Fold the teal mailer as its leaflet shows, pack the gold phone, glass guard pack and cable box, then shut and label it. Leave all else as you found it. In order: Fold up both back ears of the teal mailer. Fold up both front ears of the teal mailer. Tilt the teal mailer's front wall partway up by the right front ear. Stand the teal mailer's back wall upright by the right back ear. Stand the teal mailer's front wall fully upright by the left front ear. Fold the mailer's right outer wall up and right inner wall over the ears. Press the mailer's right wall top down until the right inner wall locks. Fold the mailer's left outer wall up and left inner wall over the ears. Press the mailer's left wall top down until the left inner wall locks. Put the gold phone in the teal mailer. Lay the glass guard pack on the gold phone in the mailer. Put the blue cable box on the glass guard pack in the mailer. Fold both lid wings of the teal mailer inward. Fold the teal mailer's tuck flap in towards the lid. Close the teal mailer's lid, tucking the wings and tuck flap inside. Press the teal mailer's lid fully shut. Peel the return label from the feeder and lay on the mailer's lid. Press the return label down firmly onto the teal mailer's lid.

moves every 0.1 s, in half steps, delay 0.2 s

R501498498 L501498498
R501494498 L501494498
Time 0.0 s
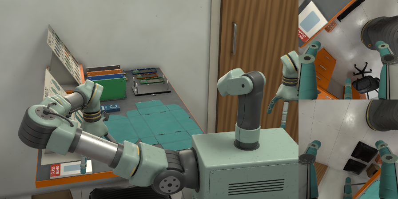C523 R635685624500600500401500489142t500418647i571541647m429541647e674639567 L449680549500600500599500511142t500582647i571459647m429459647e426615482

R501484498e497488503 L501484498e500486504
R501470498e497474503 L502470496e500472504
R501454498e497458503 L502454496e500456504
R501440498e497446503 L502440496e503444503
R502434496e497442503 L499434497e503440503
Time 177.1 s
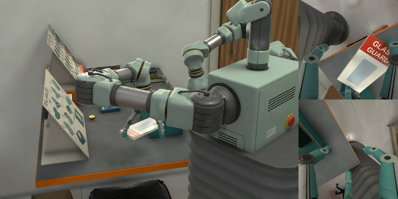C523 R551679643518598504567491426086t500447647i544525647m457525647e601598667 L496679592512598486403509478142t500598637i556468651m415450636e451613541

Rt500507500i494497499m505497499 Lt502491505
Rt500501500i499500500m500500499 Lt502491505
Rt500502500i503501500m498501500 Lt502491505
R502498496i504502500 L500500496t502491505
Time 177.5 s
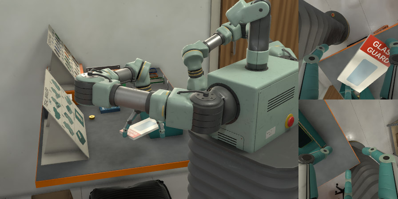C523 R551679643519598504567490426079t500449647i539523646m460523646e601598667 L495679592513598486403510477142t500598637i556468651m415451636e451613541

Lt502491505m508512507
Lt502491504m508512506
L501498498t502490504
Lt502491505
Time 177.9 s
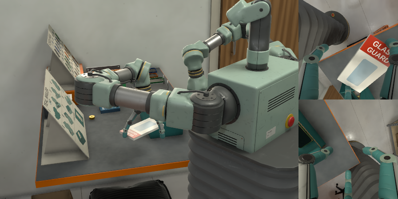C523 R551679643519598504567490426084t500449647i543525646m457525647e601598667 L495679592513598486403510478142t500598637i556468651m415451636e451614541

Lt502491505m509512507
Lt502491505
Lt502491505 B499498503
Lt502491505 B495493511
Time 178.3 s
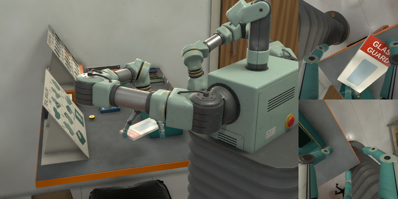C523 R551679643519598504567490426084t500449647i543525646m457525647e601598667 L495679592513598486403510478142t500598637i556468651m415451636e451614541

R501498498 Lt502491505 B490485523
Lt502490505 B485477535
Lt502491505 B480469547
Lt502491505 B476462557
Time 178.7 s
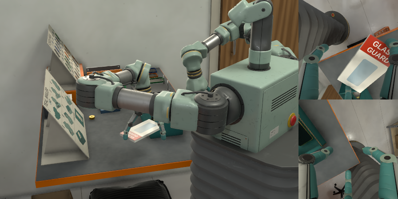C523 R549679641519598505571490430084t500449647i543525646m457525647e599598669 L498680587514598487405510472142t500598637i556468651m415451636e457614534

Lt502491505 B473456565
Lt502491505 B470452571
R502500501 Lt502491505 B469449576
Lt502491505 B468447579
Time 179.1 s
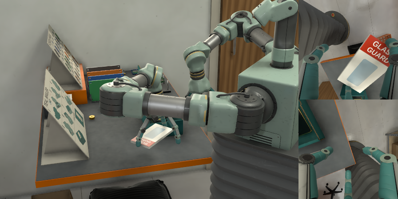C523 R552679639517598508581491442084t500449647i543525646m457525647e596598673 L509679577516598489410510457142t500598637i556468651m415451636e473613521

Lt502491505 B468446580
Lt502491505 B468447578
Lt502491504 B470449575
Lt502491504 B472453569
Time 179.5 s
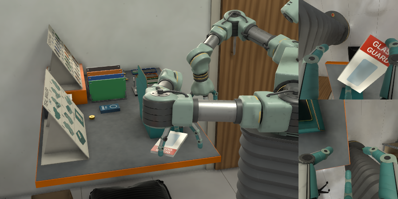C523 R554679635515598512593490465084t500449647i543525646m457525647e587598680 L529679565518598494424510435142t500598637i556468651m415451636e513614499

Lt502491504 B475459562
Lt502491505 B478465554
Lt502491505 B482471544
Lt502491505 B486479532
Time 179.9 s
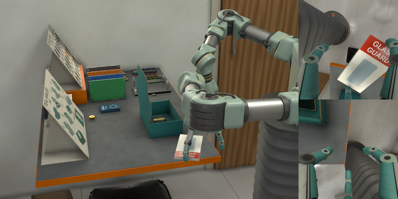C523 R556679634512598515598490483084t500449647i543525646m457525647e580598683 L544679560519598497438509422142t500598637i556468651m415451636e541614492

Lt502491505 B491488519
Lt502491505 B497495508
Lt502491505 B500495503
Lt502491505 B502489503
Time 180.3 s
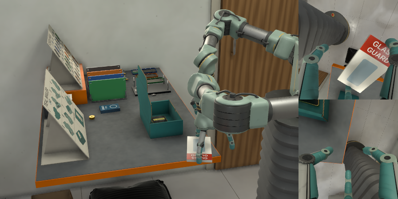C523 R557679633511598515599491489084t500449647i543525646m457525647e578598684 L550679559519598498443509418142t500598637i556468651m415451636e551614490

Lt502491505 B503481506
Lt502491505 B504473509
Lt502491505 B505466512
Lt502491504 B506459515
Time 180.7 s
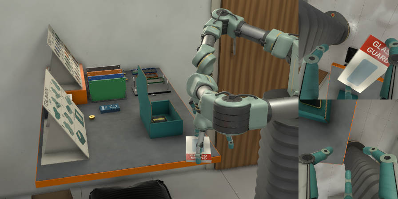C523 R555679637511598516599490491084t500449647i543525646m457525647e576598690 L549679562519598499444510418142t500598637i556468651m415451636e552614496

Lt503491504 B507453517
Lt503491504 B508447519
Lt503491505 B510443520
Lt503491505 B510439522
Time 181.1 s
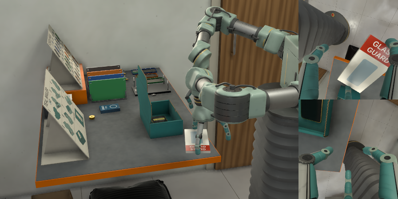C523 R551679653510598516599491496084t500449647i543525646m457525647e569598706 L549679578519598500448510415142t500598637i556468651m415451636e555614511

Lt503491505 B511436523
Lt503491505 B511433524
Lt503491505 B511432524
Lt503491505 B511431525
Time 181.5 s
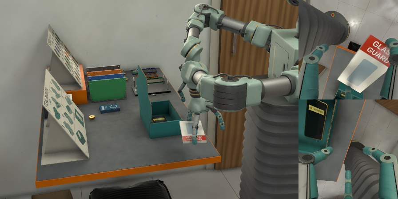C523 R545679670509598517600490502084t500449647i543525646m457525647e561598721 L547679595519598501453510412142t500598637i556468651m415451636e556614526

Lt503491505 B511431525
Lt503491505 B511432524
Lt503491505 B511434523
Lt503491505 B511437522
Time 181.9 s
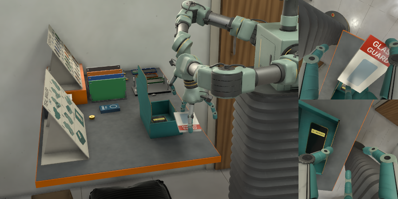C523 R536679692508598517599490509084t500449647i543525646m457525647e548598744 L544679617519598502460510409142t500598637i556468651m415451636e558614548

Lt503491504 B510441521
Lt503491504 B509445520
Lt503491504 B508450518
Lt503491505 B507456516
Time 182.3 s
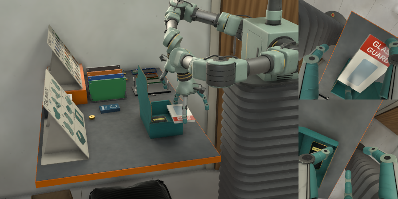C523 R525679713507598518598490516084t500449647i543525646m457525647e532598767 L538679639519598503466509406142t500598637i556468651m415451636e557614573

Lt503491505 B505463513
Lt503491505 B504469511
Lt503491505 B503476509
Lt503491505 B503484506
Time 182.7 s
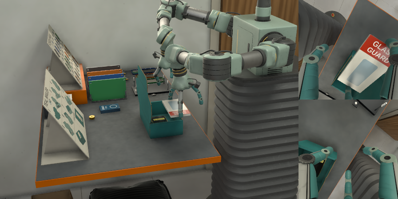C523 R518679724506598518598490520084t500449647i543525646m457525647e523598779 L534679651519598504470509405142t500598637i556468651m415451636e556614586

Lt503491505 B501492503
Lt503491505
Lt503491505
Lt503491505
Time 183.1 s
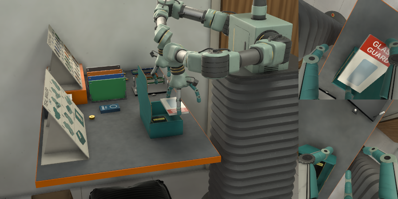C523 R516679727506598518597490521084t500449647i543525646m457525647e520598782 L533679654519598504471509405142t500598637i556468651m415451636e556614589

Lt503491504
Lt503491504
Lt503491504
Lt503491505
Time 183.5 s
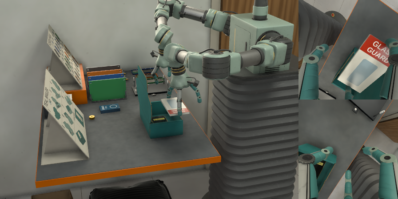C523 R517679726506598518597490521084t500449647i543525646m457525647e520598782 L533679653519598504471510405142t500598637i556468651m415451636e556614589

Lt503491505
Lt503491505
Lt503491505
Lt503491505
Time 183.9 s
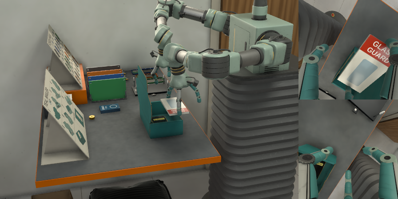C523 R517679727506598518597490521084t500449647i543525646m457525647e520598782 L533679654519598504471510405142t500598637i556468651m415451636e556614590

Lt503491505
Lt503491505
R472504503494498508500 L498498510t503491505
R425514506488498521500 L489500526t503491504
R380528514483496528500 L481508542t503491504
R356542523482496529500 L475518550t503491504
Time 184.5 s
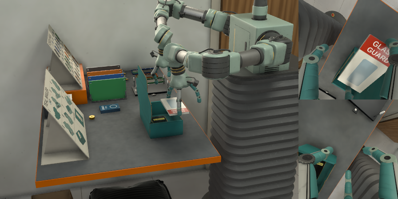C523 R516679727505598518597491521084t500449647i543525646m457525647e520598782 L533679654519598504471510405142t500598637i556468651m415451636e556614590

R347552532483496528500 L474526554500502500500t503491505
R348558537485496528500 L474530554t503491505
R346556531484496530500 L474530552t503491505
R346548521484496530500 L474526552t503491505
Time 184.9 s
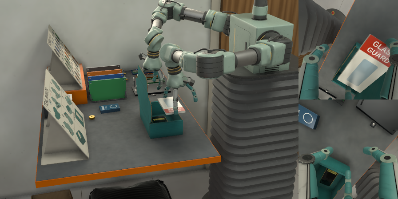C523 R491687730489599507597509523084t500449647i543525646m457525647e521606788 L529683662519598504471510405142t500598637i556468651m415451636e549616599

R343536497483496532500 L474524554t503491505
R343526473484496530500e475552447 L473520556t503491505
R345518450484496530500 L474526552t503491505
R347514436484496530500 L477532547501502503500t503491505
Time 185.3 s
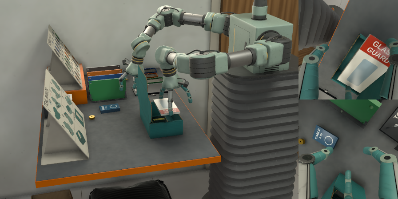C523 R468694733475597499594524524084t500449647i543525646m457525647e520613788 L525687670519598504471510405142t500598637i556468651m415451636e546619605

R379508441487498525500 L485530533t503491505
R429504462493498516500 L494520519t503491504
Lt503491504
R495494491 Lt503491504
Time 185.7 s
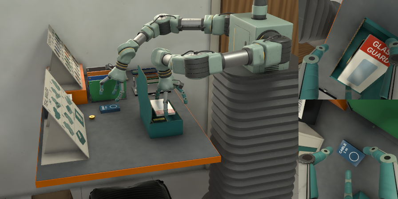C523 R443698724461592491589540523084t500449647i543525646m457525647e516621776 L520692678519598504470510405142t500598637i556468651m415451636e542622614

L504496500500500500500t503491505
R503496497499500502500 L503496499t503491505
Lt503491505
Lt503491505
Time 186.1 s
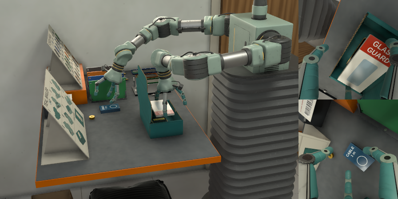C523 R439698722458590489587543523084t500449647i543525646m457525647e515623773 L520693679518598504470510405142t500598637i556468651m415451636e542623615

R503496499 Lt503491505
Lt503491505
L503496497t503491505
Lt503491505
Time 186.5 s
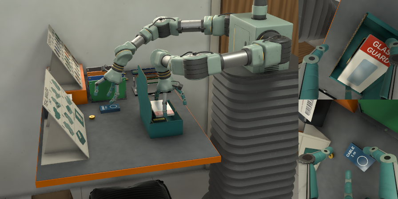C523 R439698722458590489587544523084t500449647i543525646m457525647e515623773 L520693679519598504470510405142t500598637i556468651m415451636e542623615

Lt503491505
Lt503491504
Lt503491504
Lt503491504
Lt503491505
L503504499t503491505
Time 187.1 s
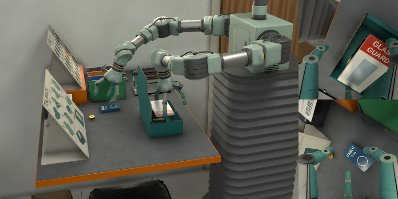C523 R439698722458590489587544523084t500449647i543525646m457525647e515623773 L520693679519598504470510405142t500598636i556468651m415451636e542623615

L503532499t503491505
L501564498t503491505
L501588498t503491505
L501592498t503491505
L501572498t503491505
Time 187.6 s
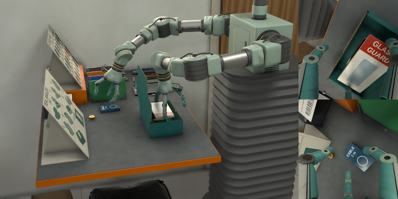C523 R439698722458590489587544523084t500449647i543525646m457525647e515623773 L520699679519598504470510405142t500598637i556468651m415451636e542629616

L503546499t503491505
L503524499t503491504m509511506
Lt502493503m506507504
L503504499t501498501m502502501
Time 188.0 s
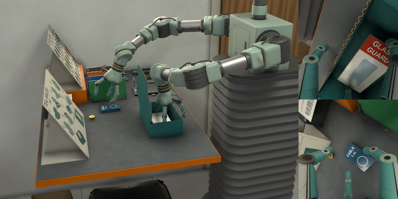C523 R439698722458590489587544523084t500449647i543525646m457525647e515623773 L519711679519598504470510405142t500598637i556468651m415451636e543635617

Lt500501499i501500500m499500499
Lt500502499i502499501m498499499
Lt500503498i504498501m497499499
Lt500503497i506497499m496498498
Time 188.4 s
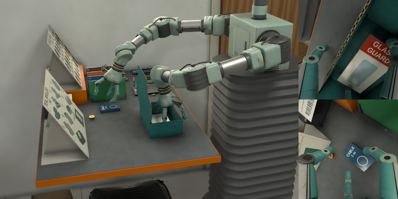C523 R439698722458590489587544523084t500449647i543525646m457525647e515623773 L519712679518598504470509405142t500600635i557467651m413449634e543636617

Lt500509491i525485486m492496494
Lt500506494i529483482
Lt500502498i525485484m496498497
Li514492490m499500500
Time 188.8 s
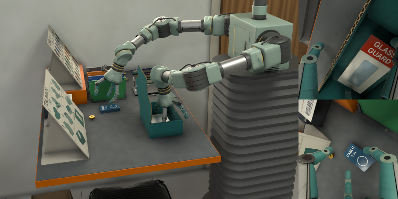C523 R439698722458590489587544523084t500449647i543525646m457525647e515623773 L519712679518598504470509405142t500606629i572459646m407446630e543636617

Lt500498502i506496495m503501502
Lm504502503
Li501499498
Li501500499
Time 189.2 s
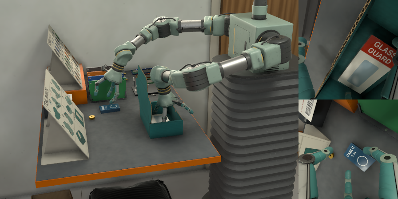C523 R439698722458590489587544523084t500449647i543525646m457525647e515623773 L519712679519598504470510405142t500605630i591447632m408447632e543636617

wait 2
R503542497 L503458497
R503582497500502500500 L503418499
R503590497 L501384498
R503562497 L503382499
L503414497
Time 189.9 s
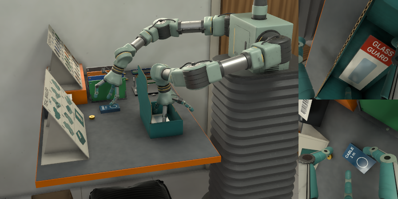C523 R439703722458590489587544522084t500449647i543525646m457525647e515626772 L519707679518598504470510405142t500605630i592447632m408447632e542632617

R505508498 L504450500
L505482498
Rt500504500i496499500m504499500
Rt500512500i489495500m511495500
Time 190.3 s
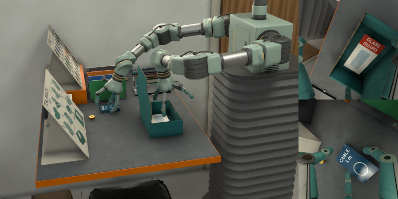C523 R439711722458590489587544522084t500449647i544524646m457524646e515632770 L519692679518598504470509405142t500605630i592447632m408447632e542622615

Rt500512500
Rt500512500i490495500m510495500
Rt500501500i497499500m503499500
Rt500501499i493497499m507497499
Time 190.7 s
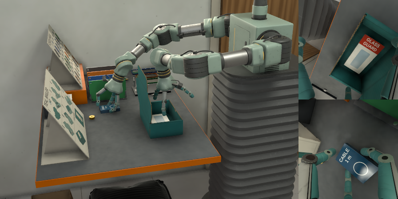C523 R439711722458590489587544522066t500460647i537520646m464520647e515632770 L519692678519598504470510405142t500605630i592447632m408447632e542622615

Rt500503498i489496497m511496497
hold
Ri490496498
Rm510497498
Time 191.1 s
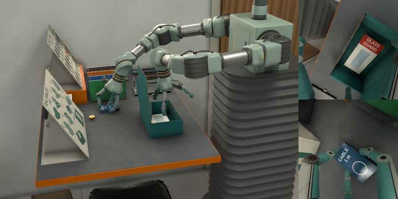C523 R439712722458590489587544522060t500465645i536518646m465517646e515632770 L519692679519598504470510405142t500605630i592447632m408447632e542622615

hold
hold
hold
hold
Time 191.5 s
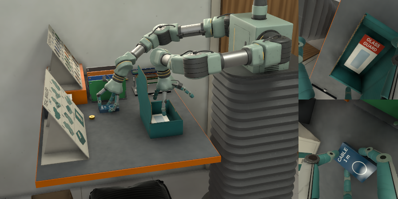C523 R439712722458590489587544522059t500466645i536517646m465516646e515632770 L519692679519598504470510405142t500605630i592447632m408447632e542622615

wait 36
R504494500
R504488500
R503474499
R503440499
R504414500
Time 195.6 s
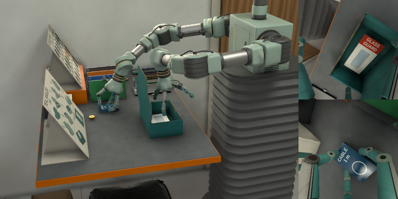C523 R439711722458590489587544522059t500466645i536517646m465516646e515632770 L519692679519598504470510405142t500605630i592447632m408447632e542622615

R504422500
R505452498
hold
hold
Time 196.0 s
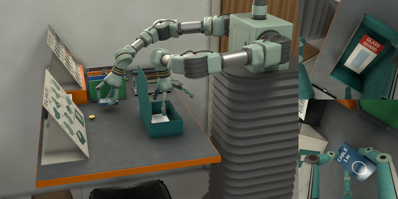C523 R439701722457590489587544522059t500466645i536516646m465516646e515625772 L519692679519598504470510405142t500605630i592447632m408447632e542622615

hold
hold
hold
hold
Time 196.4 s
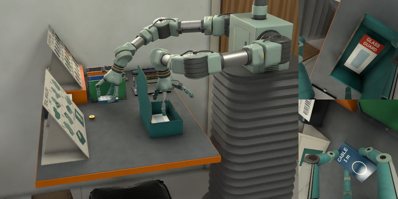C523 R439699722458590489587544522059t500466645i536516646m465516646e515624772 L519692678519598504470510405142t500605630i592447632m408447632e542622615

R505494498
hold
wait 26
R543464513 L522490451t500497503i498501502m502501501
R583430526500502500500 L543480403t500488509i490506507m509506507
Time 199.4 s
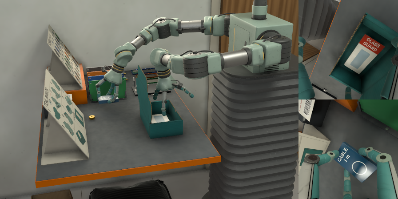C523 R439699722458590489587544522059t500466645i536516646m465516646e515624773 L519692679519598504470510405142t500605630i592447632m408447632e542622615

R614400540500504500500 L560466362t500487510i489506508m510506508
R627390540e543418598 L565456350t500487509m510506507
R629386534500504500500e547420587 L567458346t500490507i490505507m509505507
R628386527e547422571 L565474345t500490507i490506508m512507508
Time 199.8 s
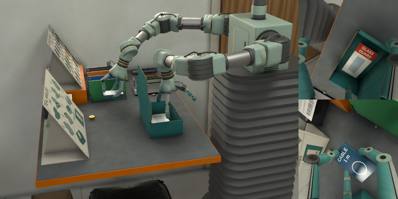C523 R450689726457590490587544521059t500466645i536516646m465516646e520614787 L525689664518598504470510405142t500594639i583452638m416452638e550619597

R627388509 L565504350t500491504i490506506m510506506
R630396488501502498500 L562532361t500491502i489506504m511506504
R631416453501502498500 L546534402t500493500i489507501m510505501
R625442422501504498500 L526522446i489506500m511506500
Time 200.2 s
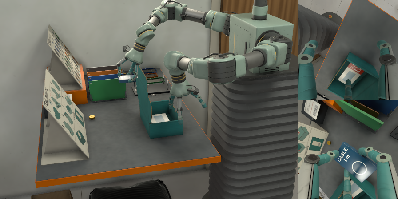C523 R468673730456589490587545519059t500466645i536516646m465516646e526604797 L534685642518598504470510405142t500583646i574457645m427458645e563616582

R612480392 Lt500497500i490506500m510506500
R594514373 Lt500494500i490506500m510506500
R577544363501502498500e438504354 Lt500490500i489506500m510506500
R565564360e442522342 Lt500490500i490506500m510506500
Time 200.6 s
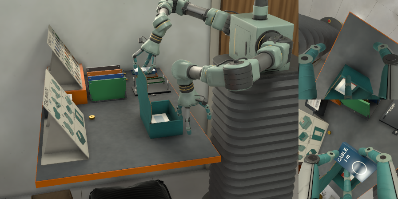C523 R488662720456590491588544518059t500466645i536516646m465516646e526595793 L540690630518598504470510405126t500576647i560466647m440466647e572618573

R553578362500502500500 Lt500491500i490506500m510506500
R546588367 Lt500492500i490506500m510506500
R537598374 Lt500492500i490506500m510506500
R531602387498502499500 Lt500491500i490506500m510506500
